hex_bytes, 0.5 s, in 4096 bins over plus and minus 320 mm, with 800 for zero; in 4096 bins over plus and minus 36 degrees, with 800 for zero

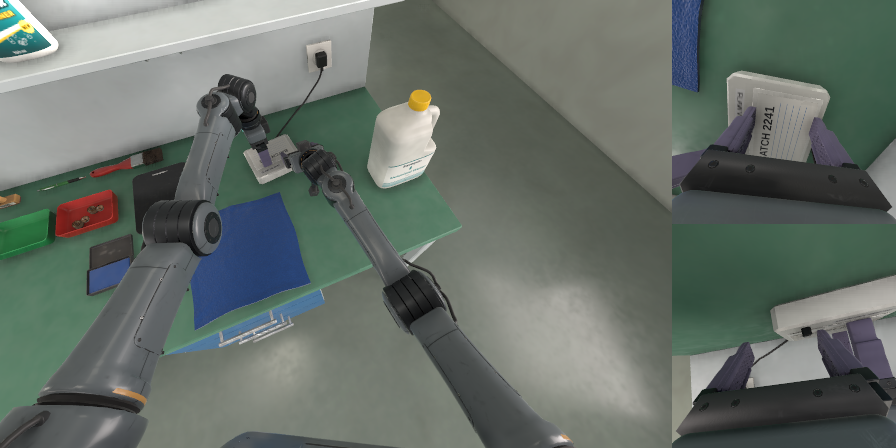R -117 589 517, -37 57 73, -90 -3 -43, 89. L -238 597 520, -1 100 0, -50 0 86, 76. Base. Camera 645, 0 91 41, 100 0 0

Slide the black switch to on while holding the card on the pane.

7FA7D180B8008008000DA80080080080080080039D800800800
